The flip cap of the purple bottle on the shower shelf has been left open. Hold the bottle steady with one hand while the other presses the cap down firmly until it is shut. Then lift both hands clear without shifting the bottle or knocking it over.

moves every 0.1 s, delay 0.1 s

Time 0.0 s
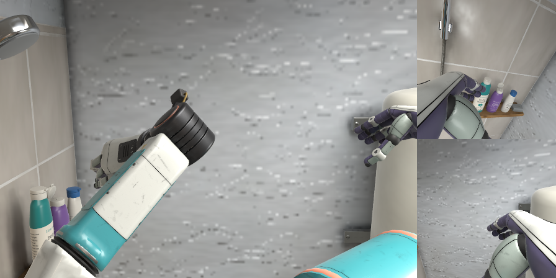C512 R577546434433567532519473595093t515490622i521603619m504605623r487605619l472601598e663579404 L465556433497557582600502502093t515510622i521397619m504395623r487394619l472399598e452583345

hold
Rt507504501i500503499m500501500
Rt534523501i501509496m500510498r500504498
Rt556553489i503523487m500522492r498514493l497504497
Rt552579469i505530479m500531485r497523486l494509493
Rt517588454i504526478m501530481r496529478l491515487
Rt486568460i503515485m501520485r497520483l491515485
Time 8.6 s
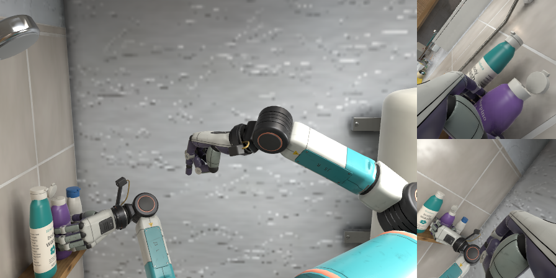C512 R492568463456586525431450552000t522545580i518550619m506537587r491532578l481532570e602580432 L408609481401512507507497600060t515492622i521415623m504419623r487417620l472420607e484661452

Lt502465491i499518499m500509498l500501500
L500498499t502464490i499521498m500514498r500505500
L501495499t502463490i500522498l500501500
L502491499t502464489l500499500
L502492499t502463489r501505499l501504501
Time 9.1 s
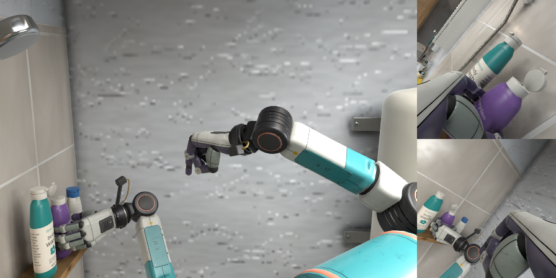C512 R492568463456586525431450552000t522545580i518550619m506537587r491532578l481532570e602580432 L408608481401512507507497600055t515488623i521418623m504420623r487416620l472420607e483660452

Ll500501500
L501498499
L501498499r500506500l500502500
hold
Ll500501500
Ll500503501
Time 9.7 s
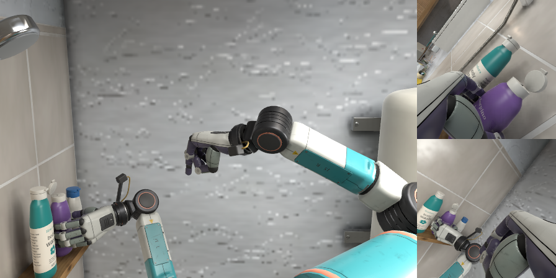C512 R492568463456586525431450552000t522545580i518550619m506537587r491532578l481532570e602580432 L408607481401512507507497600054t516488623i521418623m504420623r487417619l472420607e484659452

L501498499
hold
hold
hold
L507498499
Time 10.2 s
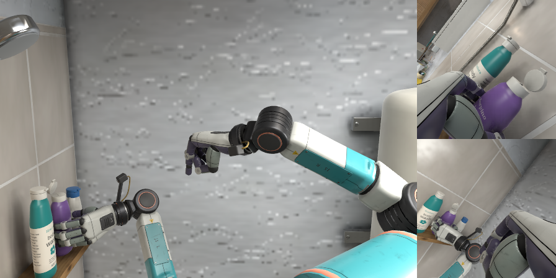C512 R492568463456586525431450552000t522545580i518550619m506537587r491532578l481532570e602580432 L409607481401512507507497600054t516488623i521419623m504420623r487417619l472421607e484659452

L514498498t500463488l501501500
L525497497
R501500499 L534497497500501500500
R498501501e499498499 L540499495500503500500e527515503
R494503503e496496497 L543500493500506500500
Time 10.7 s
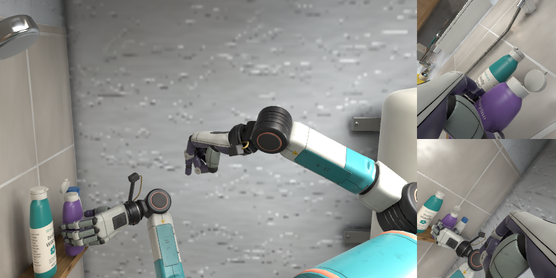C512 R492568463456586525431450552000t522545580i518550619m506537587r491532578l481532570e602580432 L419606480401512508508497600054t516488623i521418623m504420623r487417620l472421607e488662453

R489505506e492496496 L545503492500509500500
R484508509e487497495 L546505490500511500500
R480510510e484498494 L547506490500511500500
R480510511e482499494 L547505490500511500500
R480509511e481500495 L547505490500512500500
